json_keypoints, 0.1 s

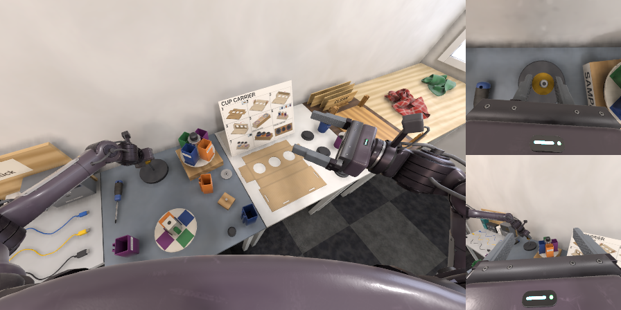R 401 -175 495, 55 83 -7, 83 -55 4, 110. L 589 400 116, 48 17 -86, 33 -95 0, 41. Base. Camera 127 -1 791, 58 -1 -81, -1 -100 0
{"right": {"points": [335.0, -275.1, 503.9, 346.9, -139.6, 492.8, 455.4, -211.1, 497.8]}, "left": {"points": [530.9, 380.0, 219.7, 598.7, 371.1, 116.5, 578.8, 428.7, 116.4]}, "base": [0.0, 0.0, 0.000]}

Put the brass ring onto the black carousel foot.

{"right": {"points": [335.0, -274.9, 504.0, 346.9, -139.5, 492.9, 455.4, -210.9, 497.9]}, "left": {"points": [531.0, 380.3, 191.2, 596.9, 377.5, 88.1, 581.1, 423.2, 88.1]}, "base": [0.0, 0.1, 0.000]}
